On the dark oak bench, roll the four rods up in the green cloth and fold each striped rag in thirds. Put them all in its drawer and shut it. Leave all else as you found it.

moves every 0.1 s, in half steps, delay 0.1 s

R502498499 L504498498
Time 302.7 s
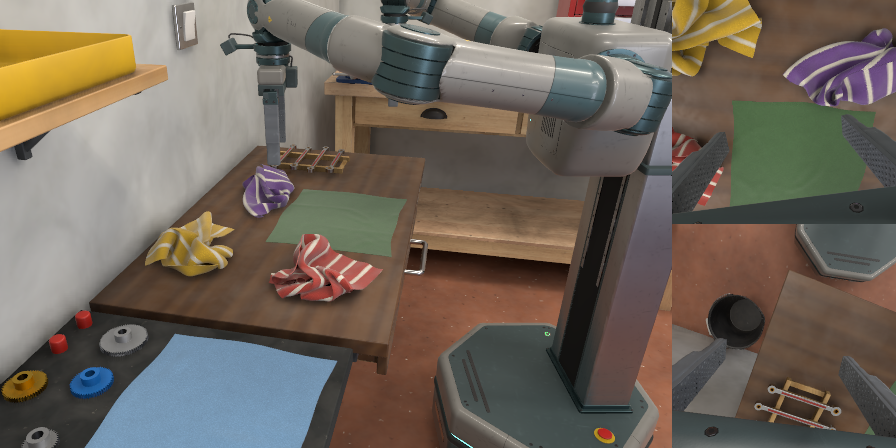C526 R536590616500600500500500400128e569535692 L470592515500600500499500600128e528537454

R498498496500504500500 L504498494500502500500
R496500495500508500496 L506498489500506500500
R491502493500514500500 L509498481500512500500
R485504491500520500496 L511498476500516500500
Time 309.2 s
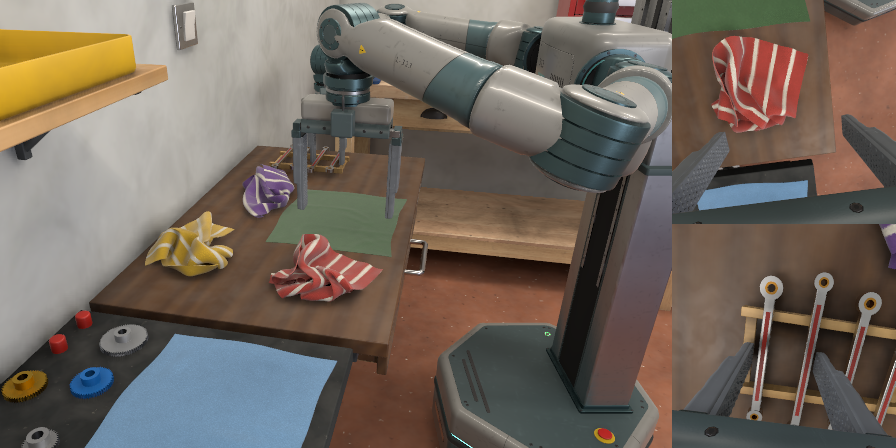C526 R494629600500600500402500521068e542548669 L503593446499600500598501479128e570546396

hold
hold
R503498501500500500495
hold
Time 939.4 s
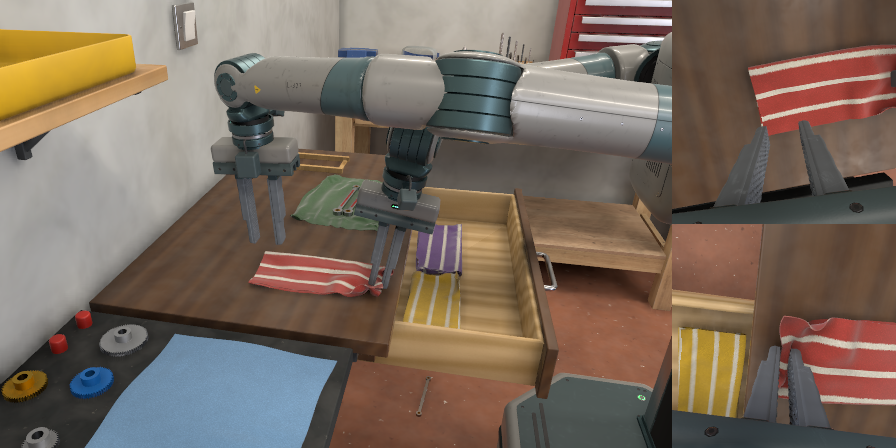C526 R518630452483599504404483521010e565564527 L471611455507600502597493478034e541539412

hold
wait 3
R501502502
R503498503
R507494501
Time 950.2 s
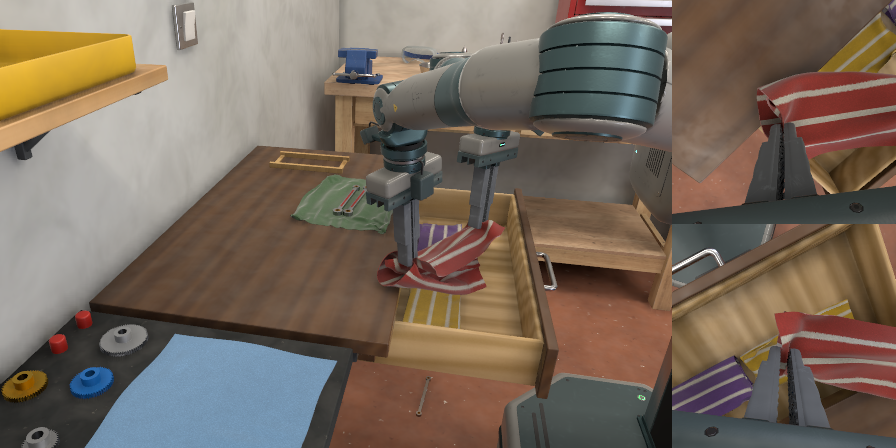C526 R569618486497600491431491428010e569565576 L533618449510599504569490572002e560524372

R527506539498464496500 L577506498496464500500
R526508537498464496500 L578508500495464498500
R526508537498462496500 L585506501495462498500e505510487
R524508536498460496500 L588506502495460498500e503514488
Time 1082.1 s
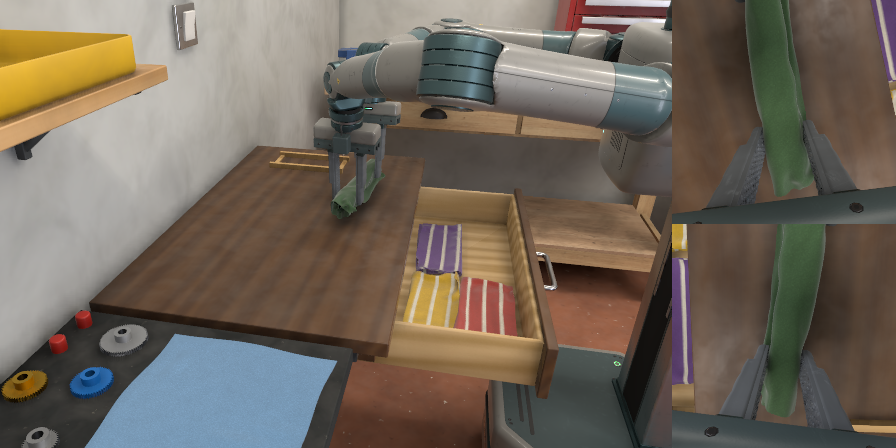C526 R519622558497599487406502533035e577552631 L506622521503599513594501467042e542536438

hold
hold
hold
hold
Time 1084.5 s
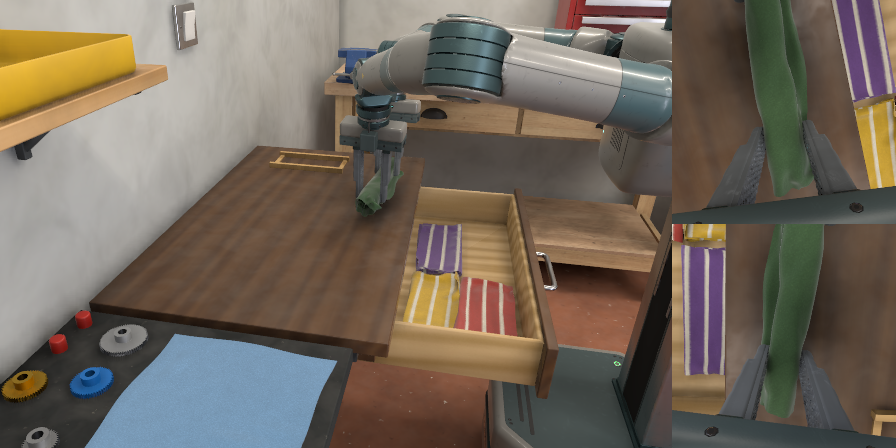C526 R532621560497599487405501530035e582550640 L521621523502599514595502470042e544531435

R547494504 L552494504
R548494506499496498500 L552492504500496500500
R548496506 L554494504
R550496505 L554494504499496498500
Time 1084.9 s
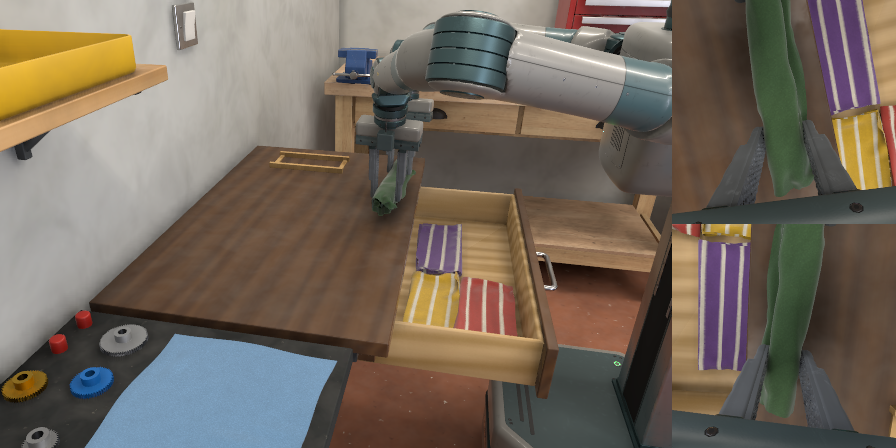C526 R540620561497599486404501528035e585550644 L529620524502599514596502472042e545530434

R549496503500498500500 L552496504e500492506
R550498505500498500500 L554496504e500492506
R550498505500496500500 L554498504499496498500e500490506
R554500504499496498500 L558500504e500492506
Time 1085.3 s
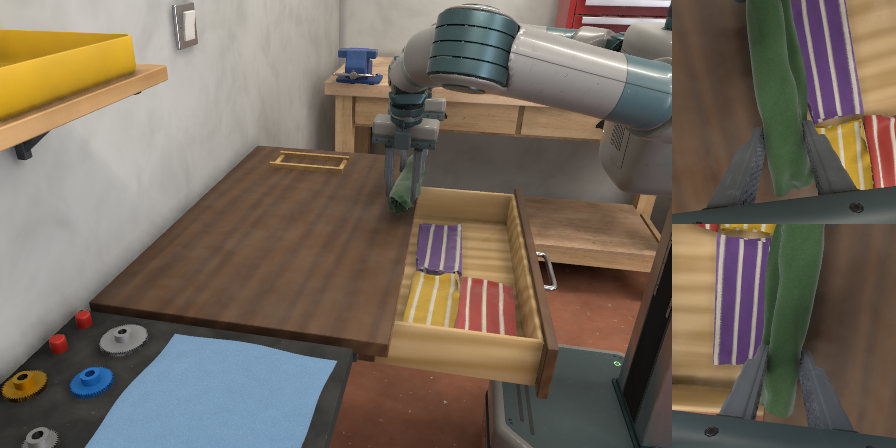C526 R547620561497599487404501527035e587550646 L536620524502599514596502473042e545528434

R556502505499496498500 L562502502501496497500e500494506
R560504503499496498500 L564502503
R561504505499496498500 L564504503501496497500
R560504503 L564506503
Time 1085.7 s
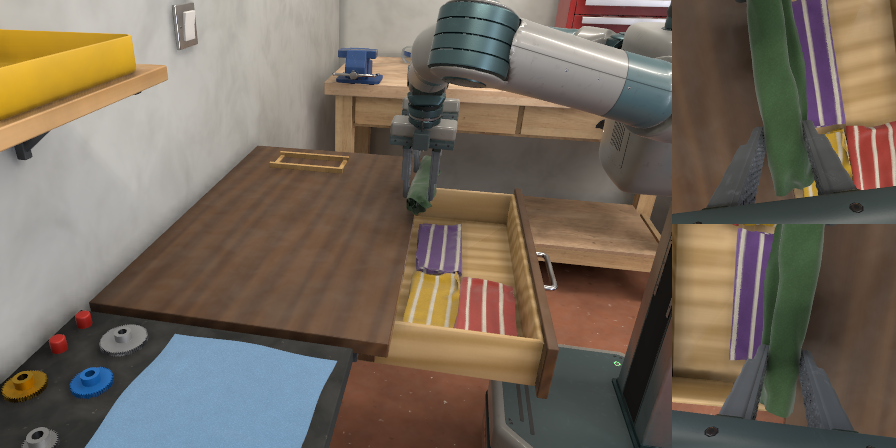C526 R557621562498599486403502524035e590551650 L547621525502599514597501476042e545526435

R558506504499498498500 L564508501
R555506501499498498500 L559508501499498498500
R552508500499498498500 L556508500
R549510499 L553510497
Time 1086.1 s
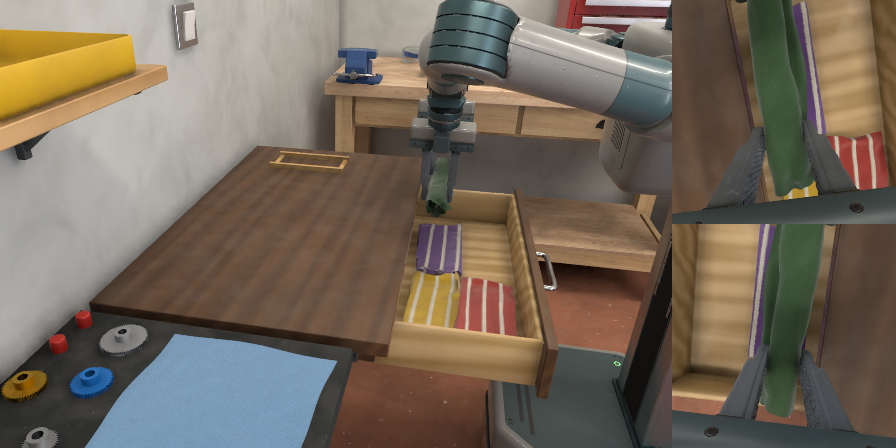C526 R566623563499599486403502523035e593552653 L557622525503599514597501477042e545526438

R549512497 L550514496499500498500e495502515
R546516496499500498500 L546518496
R543520495 L546520496
R542524496e502514499 L543522495501500497500
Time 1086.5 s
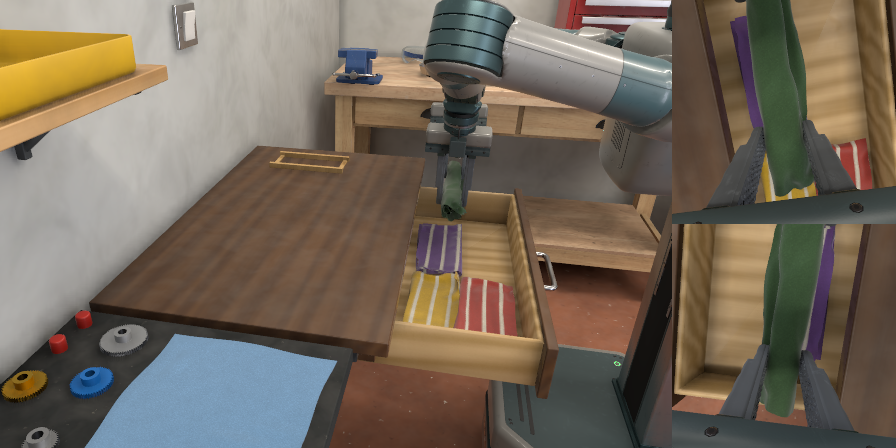C526 R574625563500599486403503522035e594554654 L565625525503599513597500478042e544527440

R542526496499500498500 L542524496
R539526494 L539526494501500497500
R535526496499500498500 L537528495499500498500
R533528495 L533528495
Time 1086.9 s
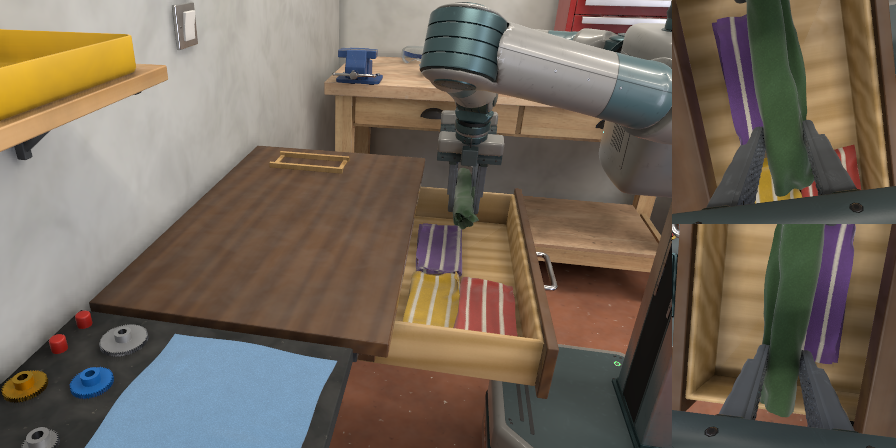C526 R580630562501599486403504522035e594557655 L572630524504599514597499478042e543530442

R529528497 L531528496
R526530495499500498500 L526530495499500498500
R524530494 L524530496e492522516
R522530495 L522532495
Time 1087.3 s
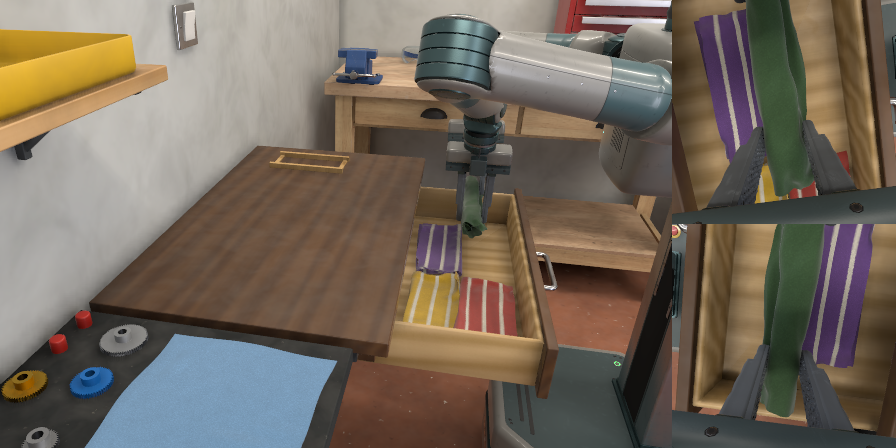C526 R584635561502599485403505522035e594561655 L576635524505599513597498478042e541534445

R520532496 L520532496
R518532497 L520532496
R518530497 L518530497
R514524496 L516524497
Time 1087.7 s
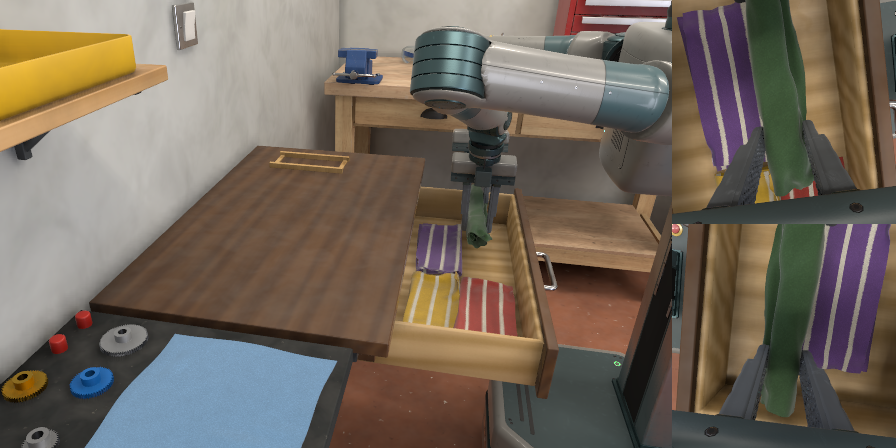C526 R587640561502599485403505522035e594565654 L579640523505599513597498478042e540538447

R512518497 L512518497
R507510497 L508510499
hold
hold
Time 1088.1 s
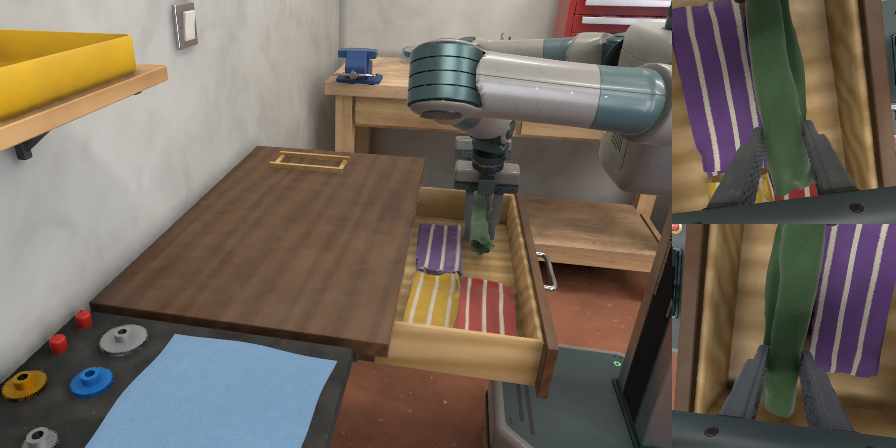C526 R589644561502599485403505522035e594568654 L581644523505599513597498478042e539542448

L502498499
hold
hold
hold
hold
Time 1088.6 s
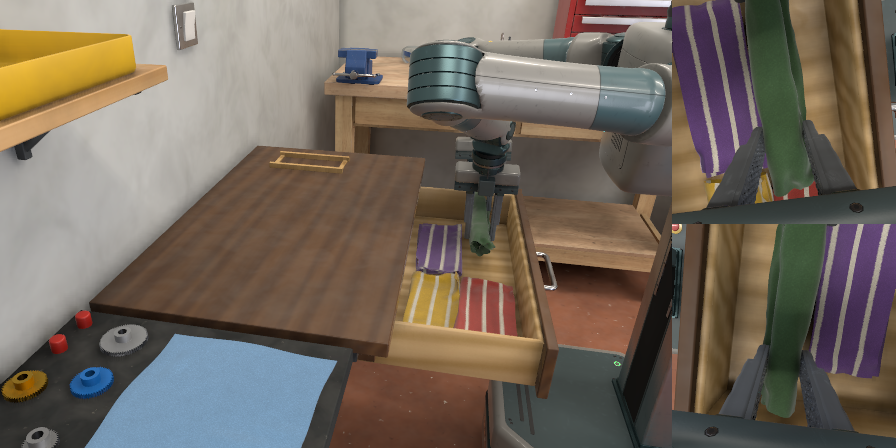C526 R589645561502599485402505522035e594568654 L581644523505599513597498478042e539542448

hold
hold
hold
hold
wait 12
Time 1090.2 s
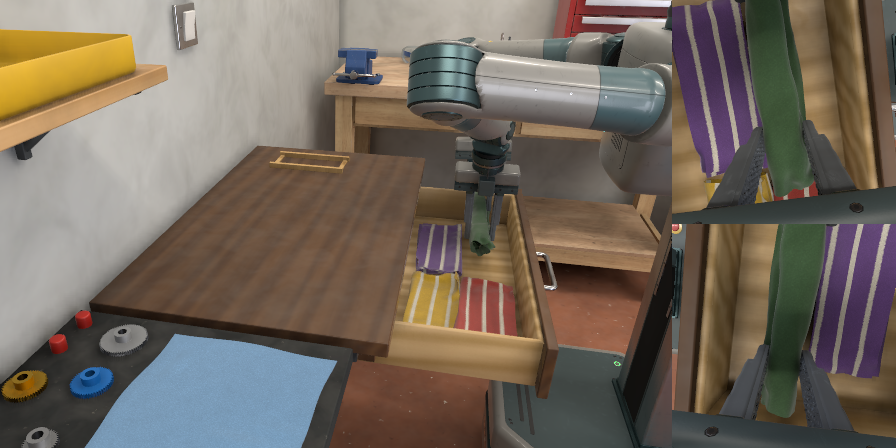C526 R589645561502599485403505522034e594568654 L581644523505599513597498478042e539542448

R502498499
hold
hold
hold
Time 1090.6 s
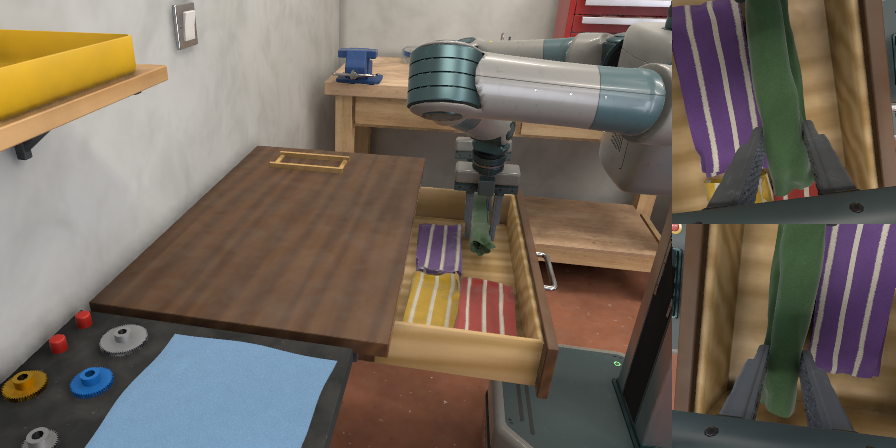C526 R589645561502599485403505522034e595568654 L581644523505599513597498478042e539542448

hold
hold
hold
hold
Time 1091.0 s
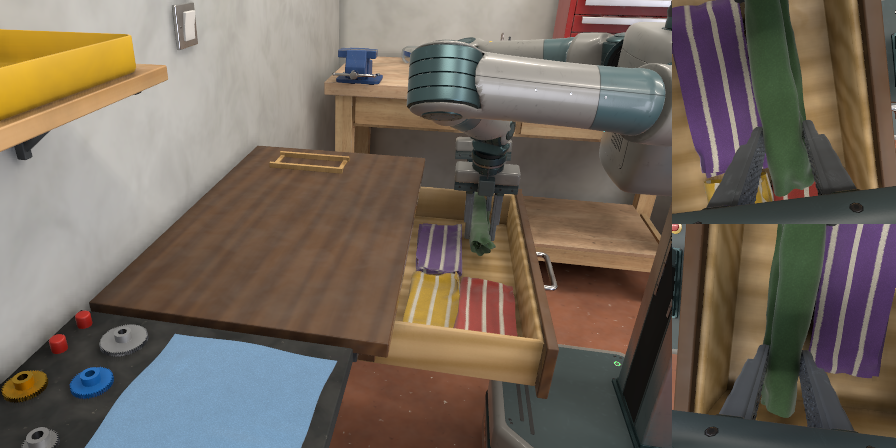C526 R589645561502599485403505522035e595568654 L581644523505599513597498478042e539542448

hold
hold
hold
hold
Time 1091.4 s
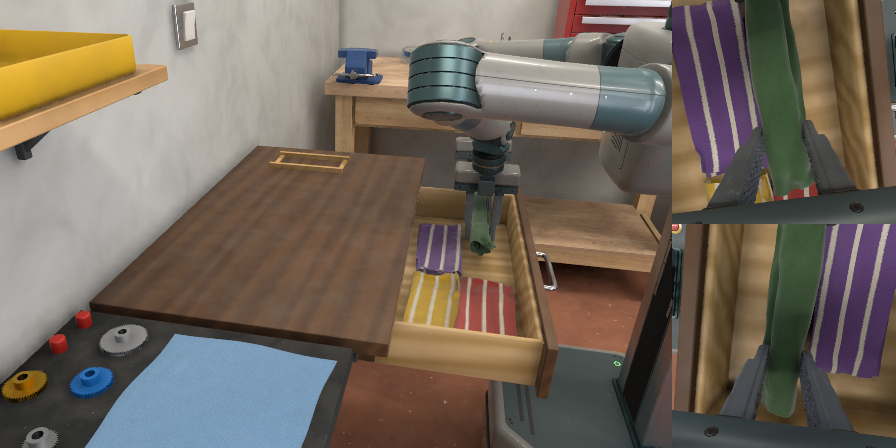C526 R589645561502599485403505522034e594568654 L581644523505599513597498478042e539542448

hold
hold
hold
hold
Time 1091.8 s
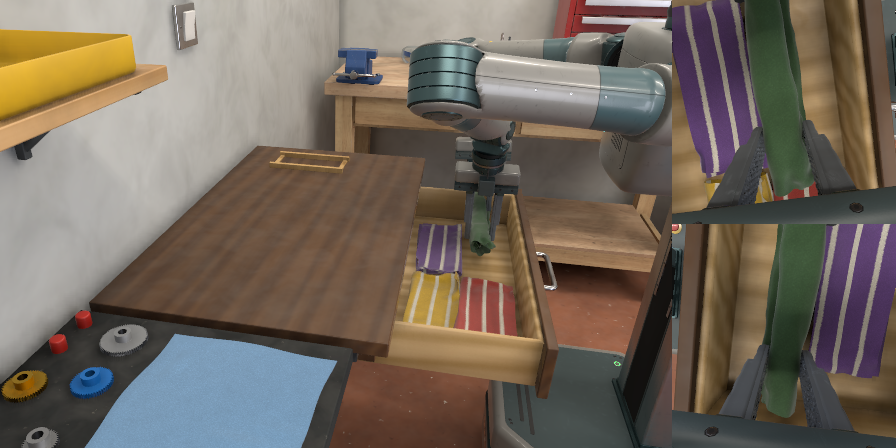C526 R589645561502599485403505522035e594568654 L581644523505599513597498477042e539542448

hold
hold
hold
hold
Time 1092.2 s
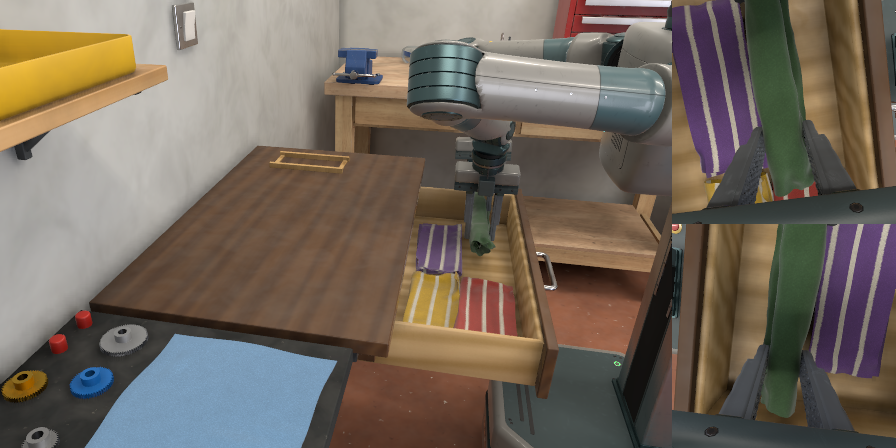C526 R589645561502599485403505522034e594568654 L581644523505599513597498477042e539542448

hold
hold
hold
hold
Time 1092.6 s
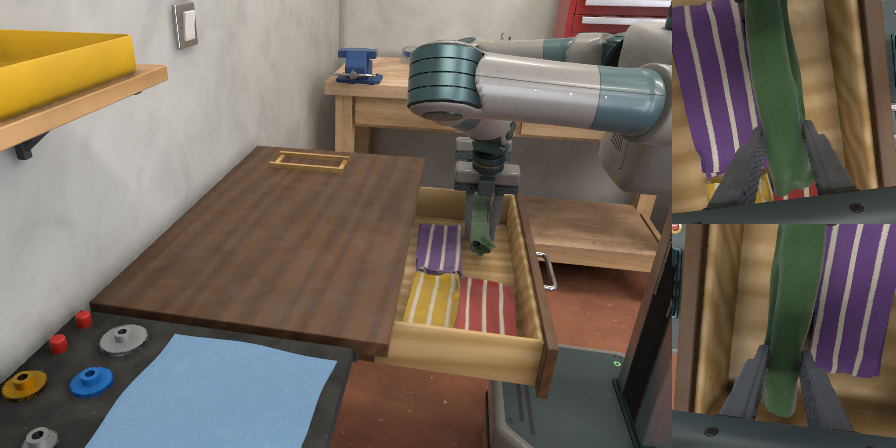C526 R589645561502599485403505522035e594568654 L581644523505599513597498477041e539542448

hold
hold
hold
R502502499 L502502499
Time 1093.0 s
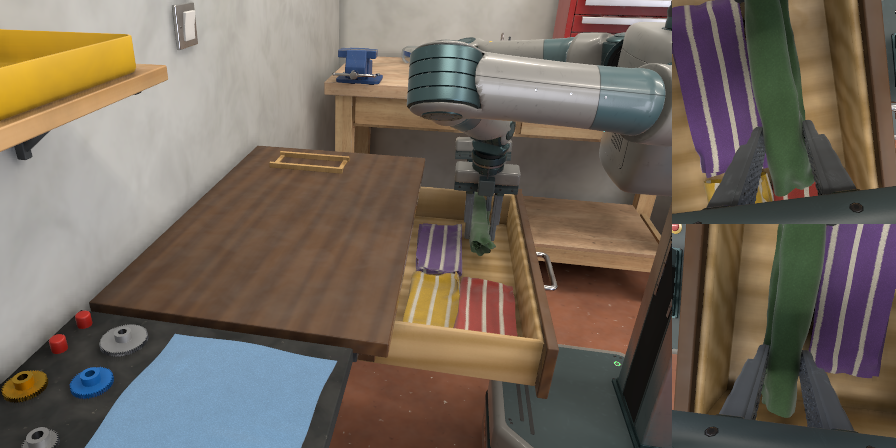C526 R589645561502599485403505522035e594568654 L581644523505599513597498478041e539542448

R502506499 L504506498
R504512498 L504512500501500502500
R504516498501502502500 L504516500
R504520498e499510498 L506520500
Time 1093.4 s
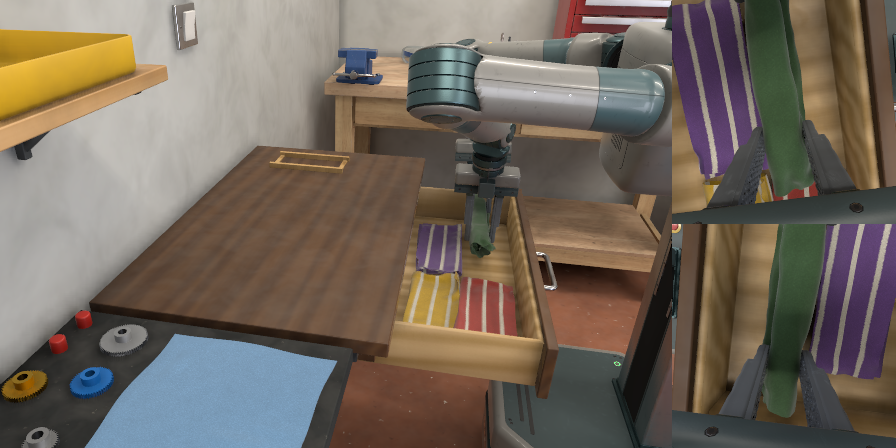C526 R589647561502599486403505522035e595570654 L581646523505599513597498478041e539543448

R504522498 L506524500
R504524498 L506526500
R506526498499500503500 L504526498501498502500
R506526498 L504526498
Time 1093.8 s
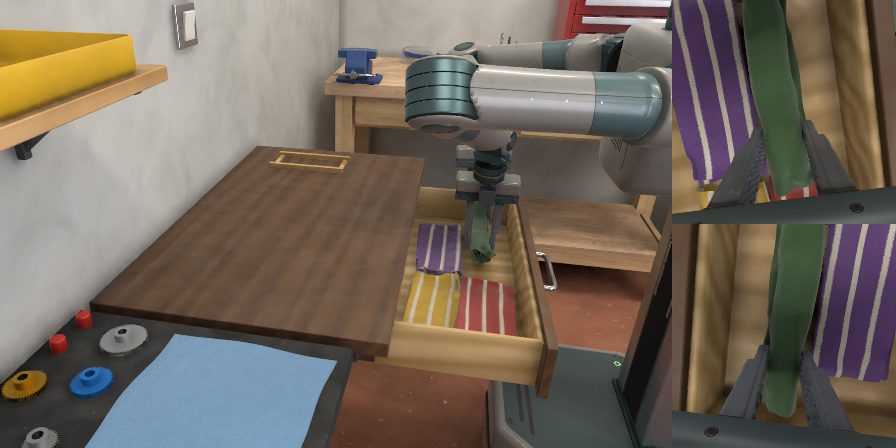C526 R590651561501599486403504522034e595571654 L582650523504599513597499477041e539547449

R507528497 L506526500501498502500
R506526498 L504526500
R506524498 L506524500
R506520498 L506520500
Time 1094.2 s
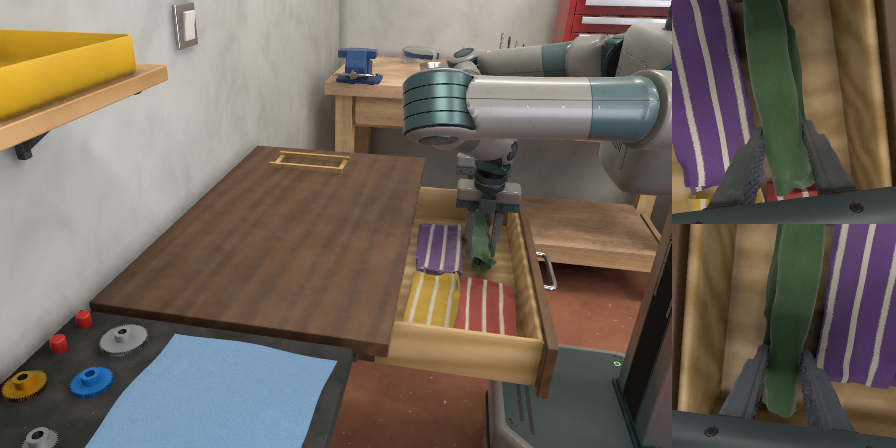C526 R590656561500599486402504522035e596576653 L582656523504599513597499477041e538553450

R506516498 L506516500e500516504
R507512497 L506514500e499512503
R509510496 L508510499e499508503
R511510495 L510510498
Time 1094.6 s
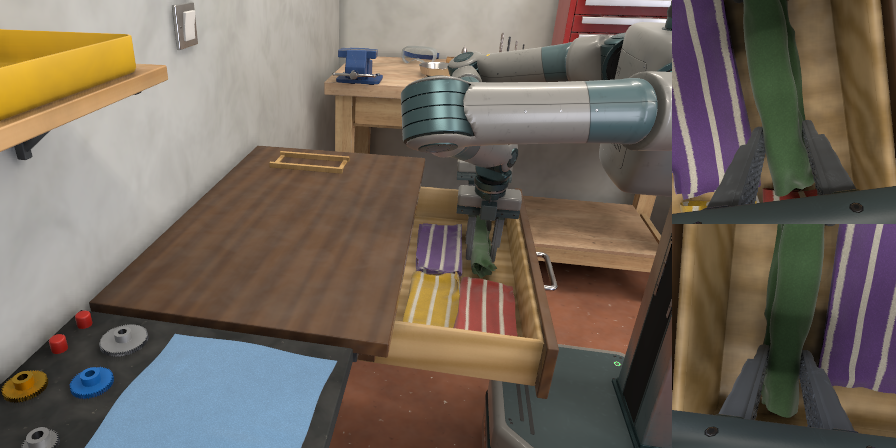C526 R591659560500599486403503522034e596579653 L583659523504599513597499478041e538555451

R512508497 L510508498
R512508497 L512508497
R514506496 L512506497
R512506497 L514506496501500502490
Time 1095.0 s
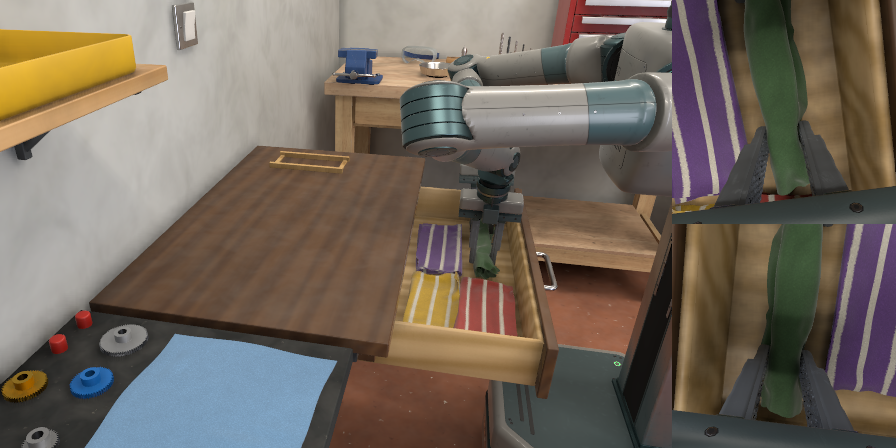C526 R593660560500599485402504522034e596580653 L584660522503599513598500478034e538556451

R512506497 L511504495501500502490
L509504496500500500490
R506504498 L507504497500500500490
L505504496499500498490
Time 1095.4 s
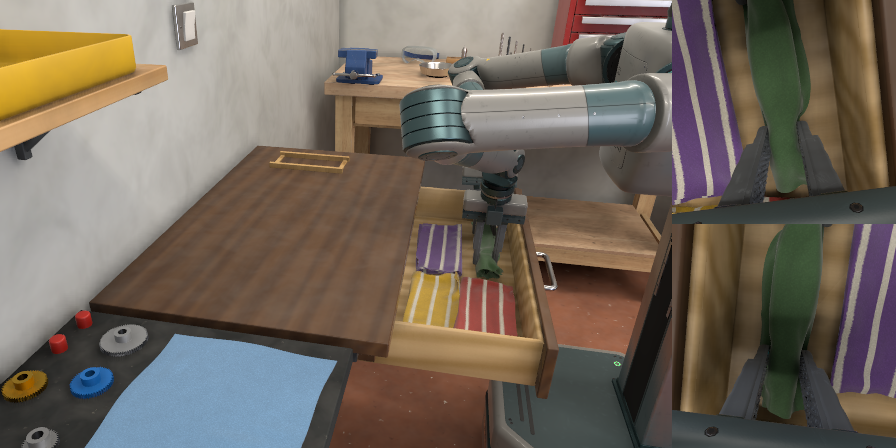C526 R594661560500599485402503522034e597581653 L586661522502599514598501478030e538558452

L505504496499500498490
hold
R503502501502502499500
hold
hold
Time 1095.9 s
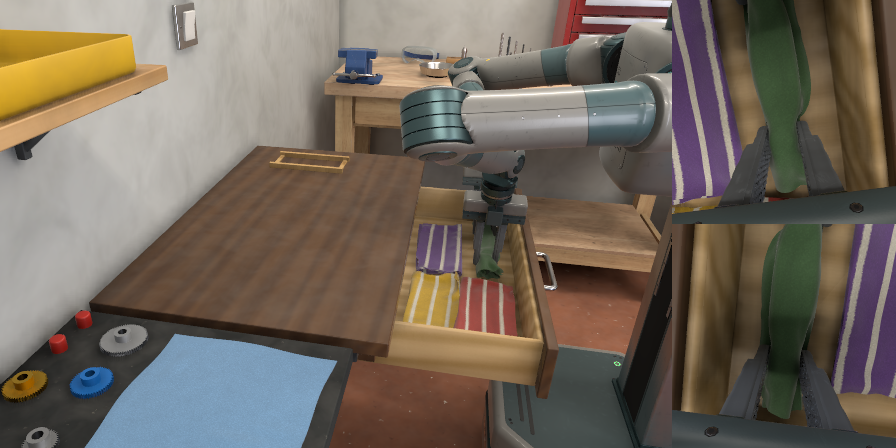C526 R594661560500599486402503522034e596582652 L586661522503599514598500478030e538559452

hold
hold
hold
hold
hold
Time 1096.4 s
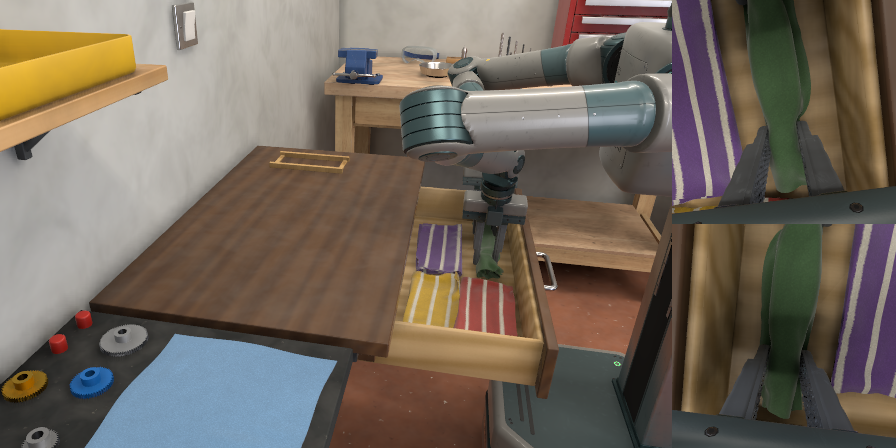C526 R594661560500599486402503522034e596582652 L586661522503599514598500478030e538559452

R502502499
hold
hold
hold
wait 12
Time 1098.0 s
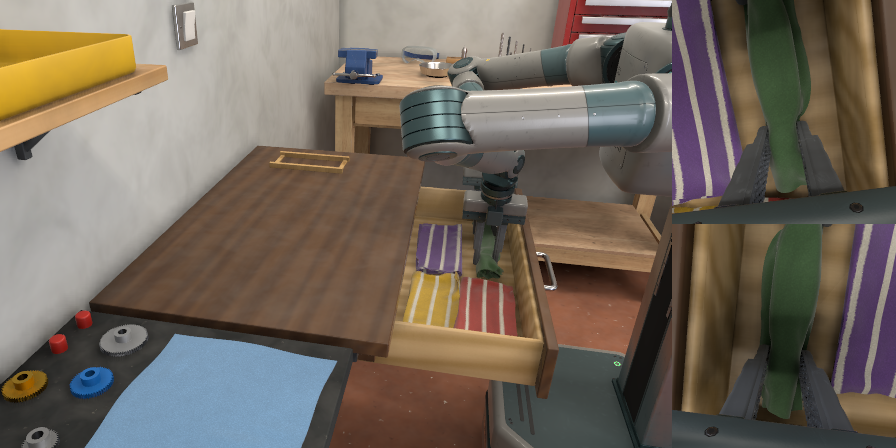C526 R594661559500599486402503522034e596582652 L586661522503599514598500478030e538559452

hold
hold
hold
hold
hold
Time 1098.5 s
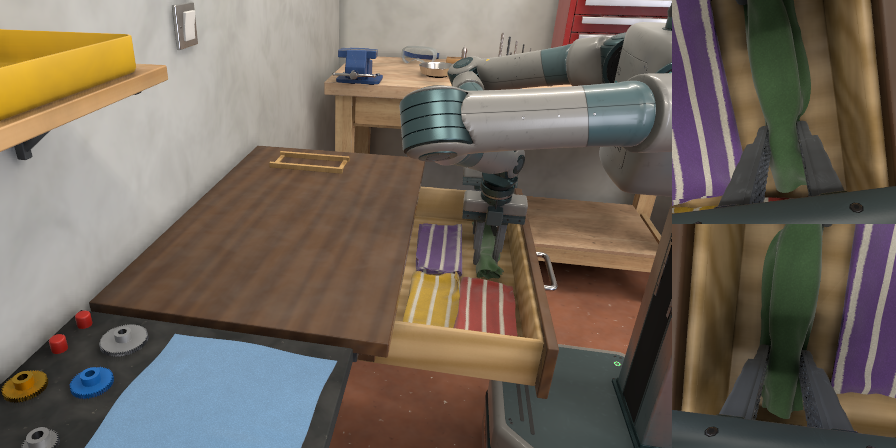C526 R594661559500599486402503522034e596582652 L586661522503599514598500478030e538558452

hold
hold
hold
hold
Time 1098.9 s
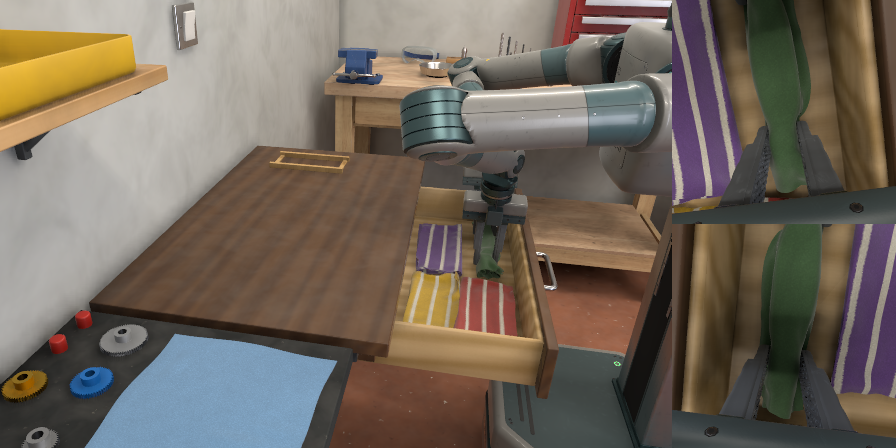C526 R594661559500599486402503522034e596582652 L586661522503599514598500478030e538558452

hold
hold
hold
hold
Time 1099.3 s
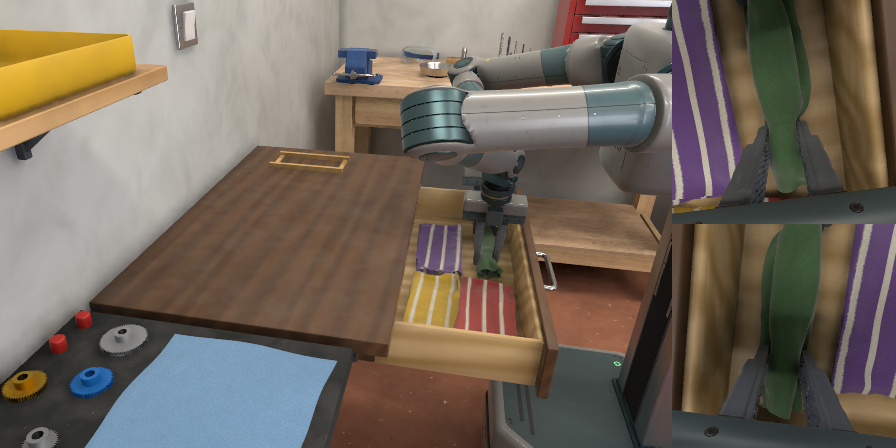C526 R594661559500599486402503522034e596582652 L586661522503599514598500478029e538559452

L503502497500500500500
hold
hold
hold
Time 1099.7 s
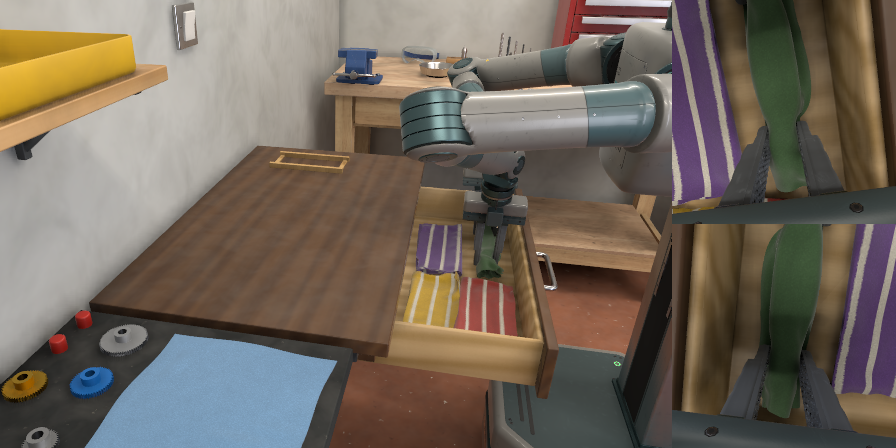C526 R594662559500599486402503522034e596582652 L586661522503599514598500478029e538559451

hold
hold
hold
hold
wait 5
